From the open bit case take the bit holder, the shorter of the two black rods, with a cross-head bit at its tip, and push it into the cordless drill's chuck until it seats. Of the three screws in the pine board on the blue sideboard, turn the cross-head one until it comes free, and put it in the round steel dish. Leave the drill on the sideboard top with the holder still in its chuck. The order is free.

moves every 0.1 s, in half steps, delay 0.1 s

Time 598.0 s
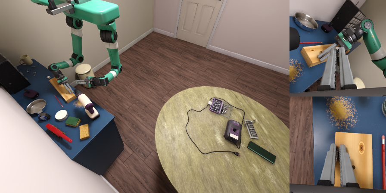C552 R333734447538584461429500430007e342691521 L361694442403519517499432573005e438696486

R489484486
R493488491
hold
hold
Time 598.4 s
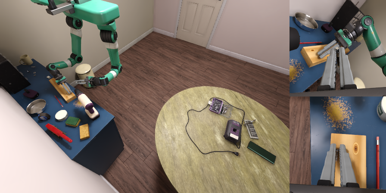C552 R331732445538584461429500430007e340690518 L361694442403519517499432573005e438696486

hold
R484486490497508500500
R466474476494518499500
R443464461492530499500
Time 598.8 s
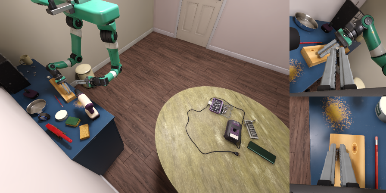C552 R330731445538583460427500431007e340690518 L361694442403519517499432573005e438696486

R428464455492538499500
R419476457490542497500
R413490462490544497500
R411502466490544497500
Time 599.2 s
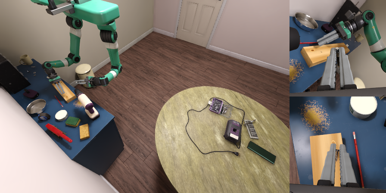C552 R319726437529581449415498448007e336688516 L361694442403519517499432573005e438696486

R413506467489546499500
R413506467489546499500
R414506469489546499500
R411508469489546499500
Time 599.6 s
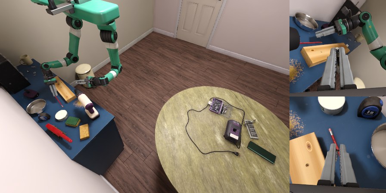C552 R304726432516577438404497472007e333687516 L361694442403519517499432573005e438696486

R411508471489546499500
R411508471489546499500
R411506471490546497500
R411508471492546499500
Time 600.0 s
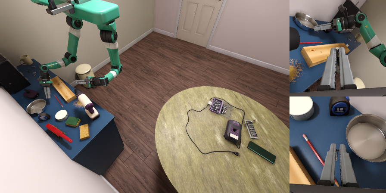C552 R290728427500573432400498498007e330685514 L361694442403519517499432573005e438696486

R412508473492544499500
R422514476490542500500
R433518477492536499500
R452524482493528501500
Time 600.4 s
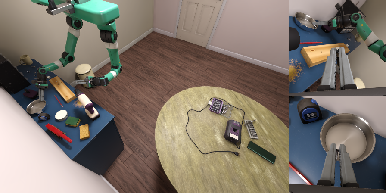C552 R275729422483569430403499522007e326682511 L361694442403519517499432573005e438696486

R468528485496520501500
R481536489498514501500
R488542492498512501500
R491544489498510501500
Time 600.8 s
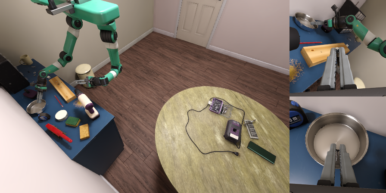C552 R270734420475568431406500534007e324679507 L361694442403519517499432573005e438696486

R495542491498508501500
R495530494500506500500
hold
hold
